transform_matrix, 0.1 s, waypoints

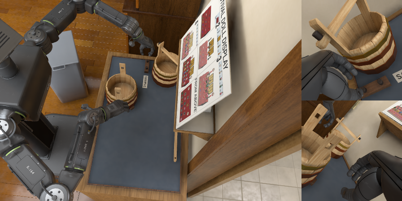R 458 -6 188, 25 22 -94, 66 67 33, 23, tips 13 23 104, 18 59 105, 3 59 105, -10 58 103, -24 60 92. L 546 382 124, -5 -10 -99, -99 -15 6, 25, tips 12 -21 105, 20 -59 105, 5 -59 105, -8 -33 56, -18 -33 50. Base. Camera 571 -463 1183, 2 46 -89, 99 8 6
right matrix: -0.709 0.659 0.250 0.458 0.705 0.674 0.221 -0.006 -0.023 0.333 -0.943 0.188; gripper: 0.023; thumb: 0.013 0.023 0.104; index: 0.018 0.059 0.105; middle: 0.003 0.059 0.105; ring: -0.010 0.058 0.103; little: -0.024 0.060 0.092
left matrix: 0.157 -0.986 -0.047 0.546 -0.983 -0.152 -0.104 0.382 0.095 0.062 -0.994 0.124; gripper: 0.025; thumb: 0.012 -0.021 0.105; index: 0.020 -0.059 0.105; middle: 0.005 -0.059 0.105; ring: -0.008 -0.033 0.056; little: -0.018 -0.033 0.050
base: 0.000 0.000 0.000

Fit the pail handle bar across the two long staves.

right matrix: -0.491 0.845 0.212 0.559 0.870 0.464 0.167 -0.057 0.042 0.267 -0.963 0.163; gripper: 0.024; thumb: 0.013 0.021 0.104; index: 0.018 0.057 0.105; middle: 0.003 0.058 0.105; ring: -0.010 0.059 0.103; little: -0.024 0.061 0.092
left matrix: 0.301 -0.954 -0.002 0.554 -0.954 -0.301 -0.006 0.397 0.005 0.004 -1.000 0.072; gripper: 0.019; thumb: 0.013 -0.024 0.104; index: 0.020 -0.056 0.105; middle: 0.005 -0.056 0.105; ring: -0.008 -0.034 0.055; little: -0.018 -0.033 0.049
